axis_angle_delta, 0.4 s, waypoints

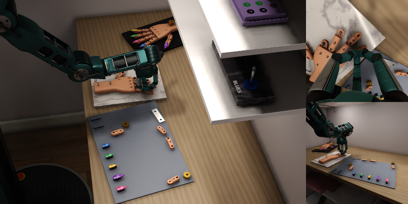R 542 130 46, 1 1 -100, 15 -99 -1, 0, tips 0 -8 153, 6 4 152, -7 4 153. Base. Camera 336 -1238 1389, 12 69 -72, 99 -16 0

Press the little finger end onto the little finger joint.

position: 0.0 0.0 0.7; rotation: -0.26 0.96 -0.01 0.9; gripper: 0.5; thumb: 0.0 -0.9 -0.1; index: 0.7 0.4 0.0; middle: -0.6 0.4 -0.1
base: 0.0 0.0 0.0
